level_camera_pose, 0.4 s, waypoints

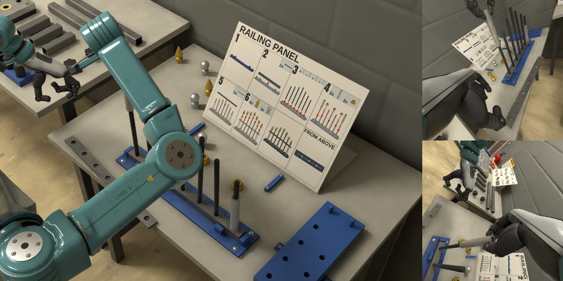R -203 797 973, 26 96 9, -29 -1 96, 12, tips 15 34 124, 24 62 125, 6 60 126. L -399 947 1043, 6 97 -25, -98 0 -21, 23, tips 17 -20 106, 16 -74 108, 6 -43 74. Base. Camera 1117, 0 73 69, 100 0 0
R449699493526596509471499596012t500500500i500500500m500500500 L400737511506597475402500479023t500500500i500500500m500500500 B500500500

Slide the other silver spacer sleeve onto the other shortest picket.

R449728493526596509471499596000t500516495i499492498m500490496 Lt500501500i500500501
